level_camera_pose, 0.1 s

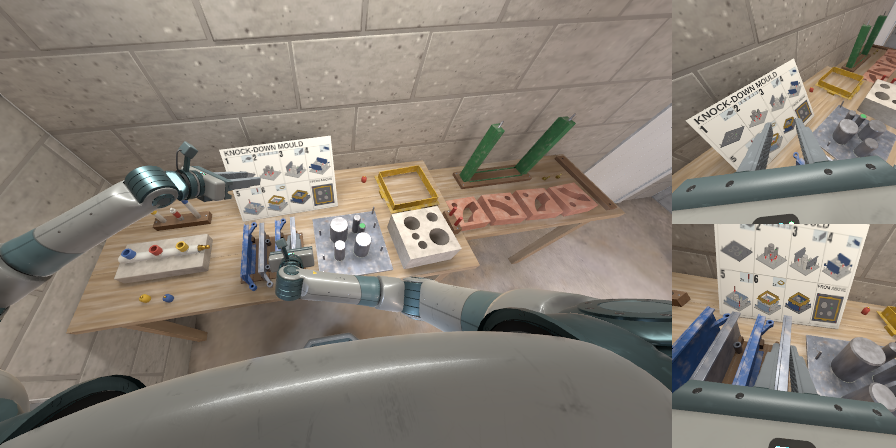R -150 710 390, -13 58 81, 99 0 16, 19. L -262 502 486, 44 59 68, 86 -7 -50, 42. Base. Head -9 57. Camera 1617, 0 84 54, 100 0 0
R463678347487558581599500516019 L434626371544559568586493450042 B500500500 E500500

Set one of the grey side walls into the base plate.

R465664348486557581599500516000 L433627370547564561587475458042 E501500
